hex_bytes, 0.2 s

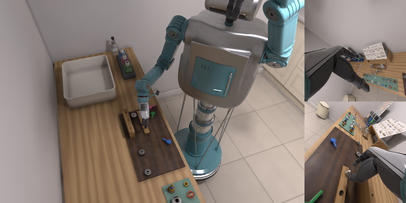R -39 1053 767, 0 100 -5, -1 -5 -100, 18, tips 15 23 124, 15 70 125, 6 43 74. L 214 266 556, -9 98 -16, 46 19 87, 96, tips 15 12 123, 21 -106 124, 4 -106 125. Base. Camera 1133, 0 75 66, 100 0 0

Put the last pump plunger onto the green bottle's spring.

80C7FA8A7800800800DF980283F8008027D1801800800800800800800800800800000800800800800800800800800800800800800
